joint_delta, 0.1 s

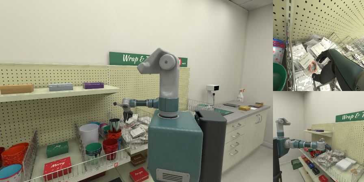R joints 103 92 -105 98 51 -86 99, 430 -606 174, 12 -1 -99, 2 -100 2, 44, tips 15 18 124, 24 76 125, 6 77 125, -10 40 66, -21 39 60. Torso joints 728. Camera 49 501 616, 24 -96 -14, -97 -24 0

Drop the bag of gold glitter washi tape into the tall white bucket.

R494459506437527448556509t500493500i500507500m500506500r499500500l501500500
